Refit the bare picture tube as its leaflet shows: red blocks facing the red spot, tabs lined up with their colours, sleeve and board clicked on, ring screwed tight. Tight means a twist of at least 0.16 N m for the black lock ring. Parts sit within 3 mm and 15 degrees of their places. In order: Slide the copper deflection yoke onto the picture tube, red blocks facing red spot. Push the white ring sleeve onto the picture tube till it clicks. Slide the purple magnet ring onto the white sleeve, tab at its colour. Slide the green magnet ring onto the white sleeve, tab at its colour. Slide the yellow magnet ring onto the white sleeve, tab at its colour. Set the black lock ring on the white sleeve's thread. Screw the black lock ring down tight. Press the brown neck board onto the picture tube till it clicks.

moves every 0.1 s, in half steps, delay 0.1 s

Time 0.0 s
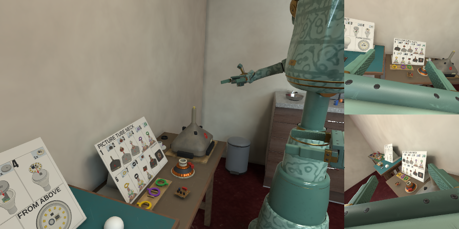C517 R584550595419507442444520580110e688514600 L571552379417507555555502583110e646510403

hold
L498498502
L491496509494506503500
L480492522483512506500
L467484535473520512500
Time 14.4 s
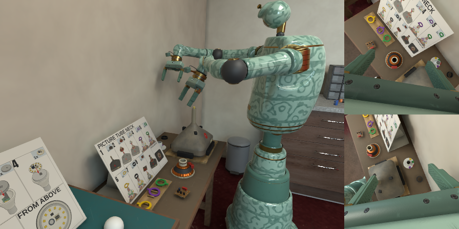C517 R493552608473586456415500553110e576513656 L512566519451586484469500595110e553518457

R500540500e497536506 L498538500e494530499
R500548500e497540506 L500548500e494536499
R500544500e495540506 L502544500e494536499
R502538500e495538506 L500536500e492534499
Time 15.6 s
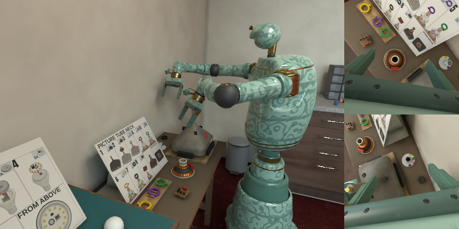C517 R493579608474586457415501553110e573539661 L512593519452586485469500595110e548540456

R500540500e495546510 L502542500e488538499
R502542500e495546510 L502542500e488540499
R502540500e495542510 L500540500e488538499
R502540498e495542510 L500540500e488536499
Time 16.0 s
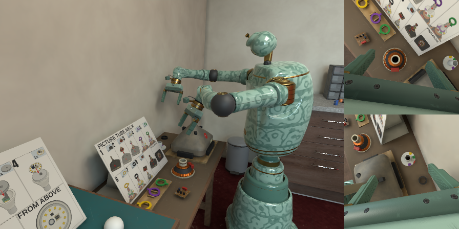C517 R493589608474586457415501553110e572549663 L512602519452586485469500595110e545549456

R500538500e495542510 L502538500e488534501
R500536500e495542510 L502538500e486534501
R502536500e495542512 L502538500e486534501
R502538500e495544512 L500538500e486536501
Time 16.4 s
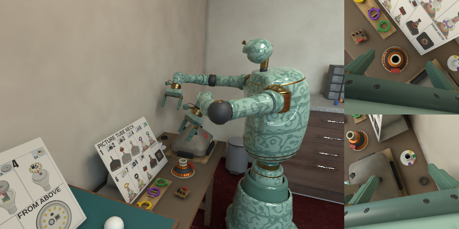C517 R493597608474586457415501553110e571558665 L512611519452586485469500595110e543557456

R500540500e493544509 L500538500e486534501
R500540500e493544509 L502538498e486532501
R502538498e495544512 L502538498e484532501
R502534498e495546512 L502538500e484532501
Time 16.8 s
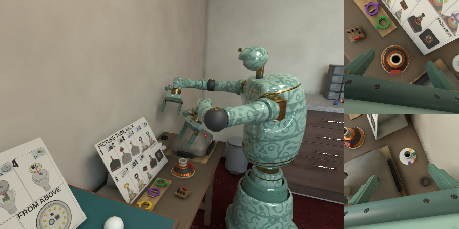C517 R493606608474586457415501553110e570568667 L512619519452586485469500595110e540564455

R502528500e495542512 L500530500e484524503
R502520500e495534512 L502520500e486516503
R502512500500500502500e497522508 L504512500e490506501
R502502498 L502504498500500502500e498496502
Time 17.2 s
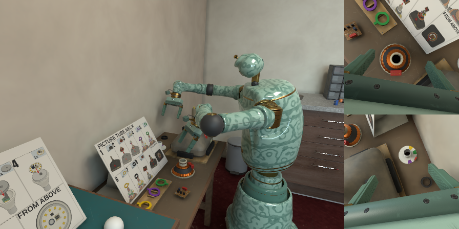C517 R493612608473586457415500553110e568577670 L512625519452586485469500595110e536569456

hold
L502500500
hold
hold
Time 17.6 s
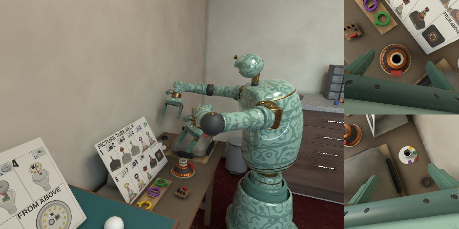C517 R493611608473586457415500553110e568577670 L512625519451586485469499595110e536569456

R493518491500496500460 L502522498500500500460
R482536482500494500460 L502544498
R468556473500492500460 L498552498498502498500
R461566466500490500484 L498542498
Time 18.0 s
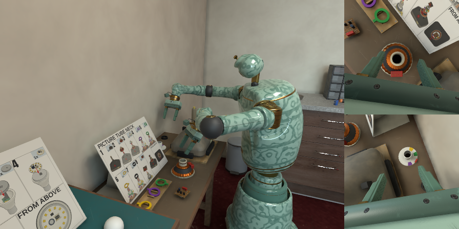C517 R490617605474586456413500550059e566579668 L512632519451586484469500595070e536572456

R459574462500490500500 L502524498
R459574462500490502500
R461574466500490502500 L502500500
R467572471500490500500
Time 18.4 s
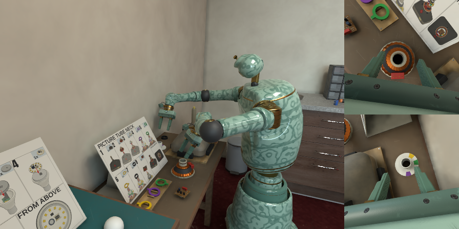C517 R481633597478586454410500543054e559586658 L512636519451586484470501595070e536576456

R474558478500492500500
R483542484500494502500
R493522491
hold
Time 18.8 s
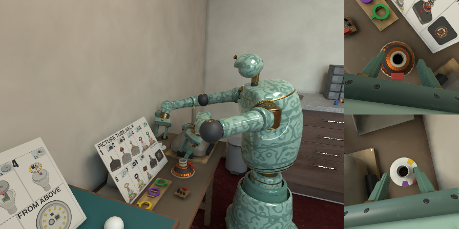C517 R476644593481586452407501538054e554591648 L512636519451586484470500595070e536576456

hold
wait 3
R500498502
hold
hold
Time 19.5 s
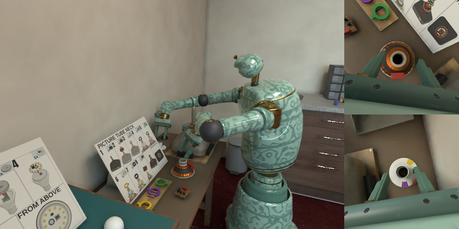C517 R476644593481586452407500538054e553592648 L512636519451586484470500595070e536576456

hold
L500516496
L501534492
L501538492
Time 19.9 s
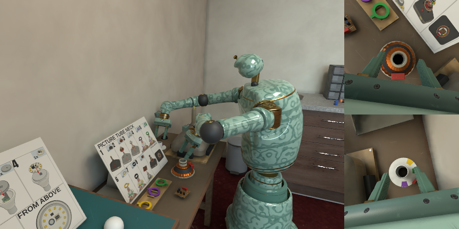C517 R476644593481586452407500538054e553592648 L512638518451586484470500595070e536577456

L500534496
R502498500 L500532498
L500528500
L502518500
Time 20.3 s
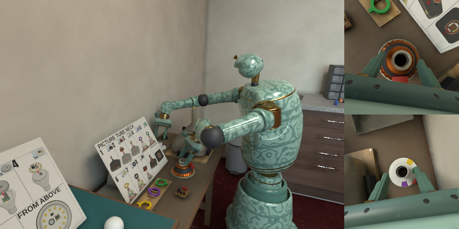C517 R476644593481586452407500538054e553592648 L512646517451586484470501595070e537583455

hold
hold
L500498500500500500460
L500498500500500500460
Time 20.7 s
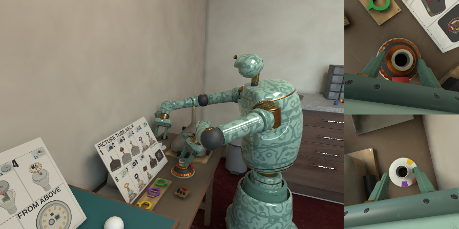C517 R476644593481586452407500538054e553592648 L512648517451586484470500595070e537584455

L502498500500500500460
L502498500500500502460
hold
hold
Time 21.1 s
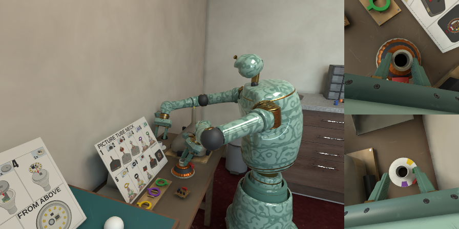C517 R476644593481586452407500538054e553592648 L512648517451586484470500595041e537584455

hold
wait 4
L502474500500502500500
L502448502500504500500
L502420504500510500500
